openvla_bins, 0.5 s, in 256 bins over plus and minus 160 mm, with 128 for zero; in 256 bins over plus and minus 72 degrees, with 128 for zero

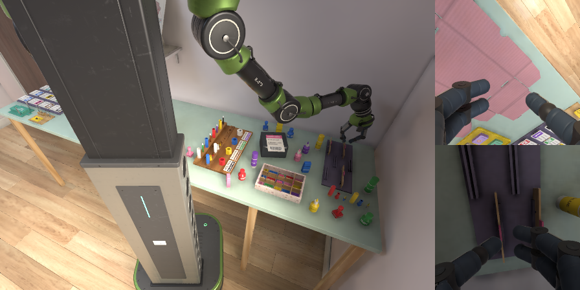R 610 -27 1064, -10 71 70, -91 -35 23, 12, tips 0 -15 145, 12 14 147, -12 14 146. L -644 -186 1107, -21 60 77, -95 7 -31, 39, tips 0 29 145, 12 -27 146, -12 -27 146. Base. Camera 792, -1 -74 -67

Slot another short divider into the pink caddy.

130 134 134 128 128 128 24 128 128 128 128 128 128 128 128 128 128 128 128 128 128 128 79 128 128 128 128 128 128 128 128 128 128 128 128
